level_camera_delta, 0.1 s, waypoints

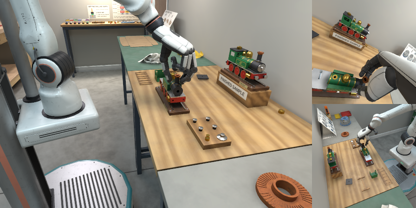R 80 276 711, 0 100 0, 99 0 -14, 28, tips 22 42 177, 34 91 178, 9 91 178, -14 57 94, -31 56 83. Base. Camera 1260, 0 48 88, 100 -1 0

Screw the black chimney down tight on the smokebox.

R501498499500486500501t500500500i500500500m500500500r500500500l501499501 B500500500
